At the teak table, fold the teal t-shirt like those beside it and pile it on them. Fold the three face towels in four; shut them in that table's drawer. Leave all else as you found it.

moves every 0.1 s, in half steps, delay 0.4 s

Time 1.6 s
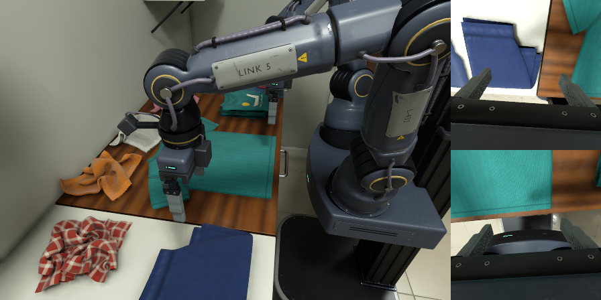C538 R532604430500600500519500598110e581517484 L481597339500600500519500598110e557520338

R491502440500500500478 L466508538500500500478
R488506423 L455516547
R489508417500500500472 L454520549500500500464
R489512417 L453524551
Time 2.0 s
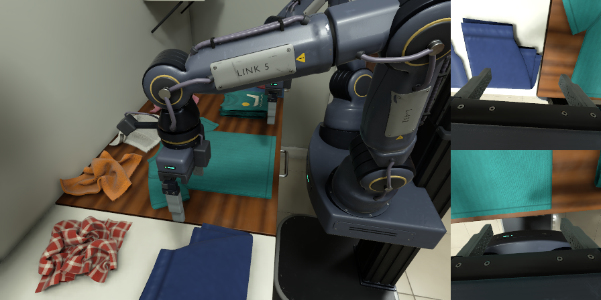C538 R531604428500600500519500598110e579518483 L479597340500600500519500598110e555521338

R488518419499500502485 L453528551501500503476
R490524420 L454536549
R491528425499500502484 L458540547500500500483
R489532431 L462544544
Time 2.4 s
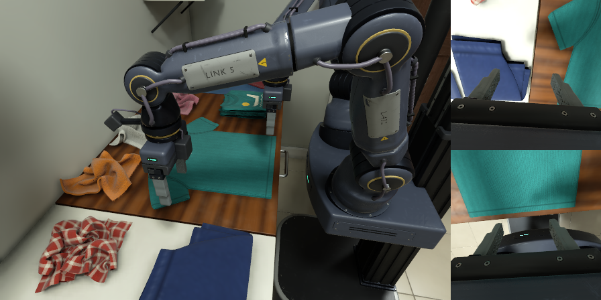C538 R529606412501600501519499598074e569519475 L470601349501600500519500598076e547523341

R491534437499498502485 L467548540499500502484
R494536446 L474548536
R496538455498500499495 L477546533502500501496
R494542465 L483548527
